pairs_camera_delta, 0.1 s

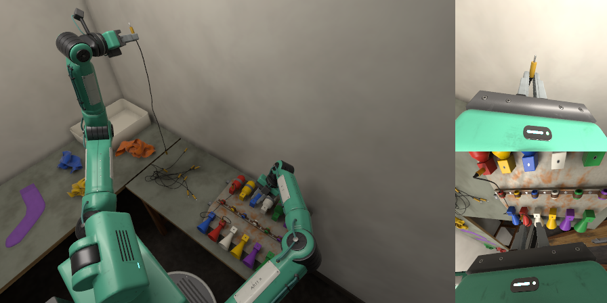R 137 228 1061, -50 71 50, 77 63 -11, 22. L -341 -413 797, 56 -50 66, 79 8 -61, 10. Base. Camera 1145, 1 -65 -76

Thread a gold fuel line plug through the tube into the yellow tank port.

R: position x=-3 y=-2 z=+1 rotation rx=-0.1 ry=+0.0 rz=-0.1 | L: position x=-4 y=+0 z=+6 rotation rx=-0.2 ry=+0.2 rz=+0.1 grip=-10 | base forward=+0 left=+0 turn_left=+0.0
